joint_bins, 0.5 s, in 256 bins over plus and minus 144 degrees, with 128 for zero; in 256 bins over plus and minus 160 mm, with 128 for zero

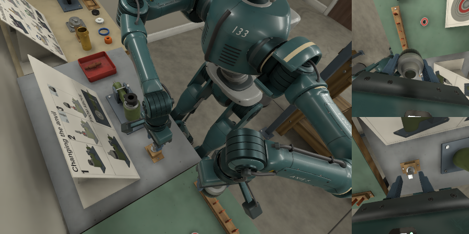R joints 97 -9 -105 71 -79 77 -101, 429 125 96, 0 0 -100, 0 -100 0, 44. L joints 98 73 -82 112 98 -103 105, 394 348 214, 0 0 -100, 91 -42 0, 58. Torso joints 400. Base. Camera 602 387 737, -37 -40 -83, -83 54 11

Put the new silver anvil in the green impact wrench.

125 127 126 127 126 125 128 79 128 128 128 128 128 128 128 110 128 128 128 128
